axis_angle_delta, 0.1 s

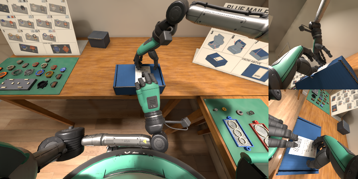R 467 -61 974, -6 -21 -98, 30 93 -21, 62, tips 15 9 124, 21 87 125, 3 85 125, -13 85 122, -27 87 110. L 378 -48 984, 92 18 -34, -33 -9 -94, 22, tips 15 -28 124, 24 -65 125, 6 -65 125, -10 -40 66, -21 -39 59. Base. Head 0 48. Camera 135 0 1272, 56 0 -83, 0 -100 0

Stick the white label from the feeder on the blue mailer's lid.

right position: 0.1 -0.2 -0.5; rotation: -0.93 0.36 -0.09 1.0; gripper: 6.1; thumb: 0.0 0.0 0.0; index: -0.1 -0.3 0.0; middle: 0.0 0.2 0.1; ring: 0.0 0.0 0.0; little: 0.0 0.0 0.0
left position: 0.2 0.0 -0.1; rotation: 0.38 0.92 0.02 0.1; gripper: 2.2; thumb: 0.1 0.0 0.0; index: 0.0 0.1 0.0; middle: 0.0 0.0 0.0; ring: 0.0 0.0 0.0; little: 0.0 0.0 0.0
base: 0.0 0.0 0.0
